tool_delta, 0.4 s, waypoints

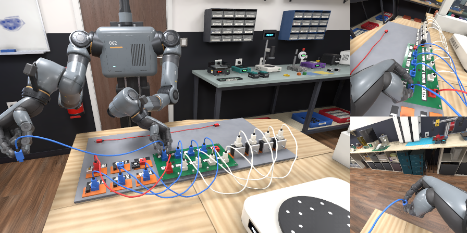R -379 268 406, 40 70 -59, -91 25 -33, 0, tips 14 35 123, 24 58 125, 6 45 63, -14 42 56. L -43 396 593, 21 71 -67, -73 -34 -60, 2, tips 12 -33 123, 24 -58 125, 6 -45 63, -14 -43 56. Base. Camera 444, 0 41 91, 100 1 0

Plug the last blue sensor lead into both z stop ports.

R500500501t504511497i499488496m500500501r500500500 L500500501500500500510t503506501i501492500m500500506r500501505 B500500500
